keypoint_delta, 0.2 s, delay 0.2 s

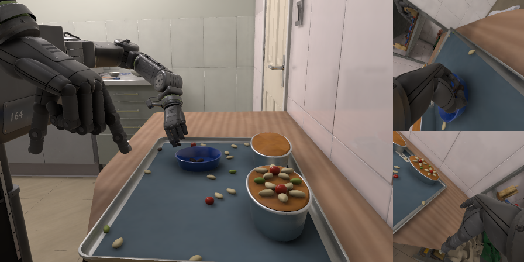R -130 107 322, 0 100 0, 100 0 -7, 61, tips 12 -11 103, 13 89 104, 5 36 62, -8 33 55, -18 33 50. L -64 299 873, 26 97 -2, 6 0 100, 4, tips 15 -27 90, 15 -49 92, 5 -37 58, -8 -34 52, -18 -33 47. Base. Camera 1273, -1 28 96, 100 2 0

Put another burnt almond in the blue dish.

R502501500499499500499499500t500501500i500499500m500500500l500500500 L580500462500500496500500505t500497499i500502499m500500499r500499499l500500500 B500500500
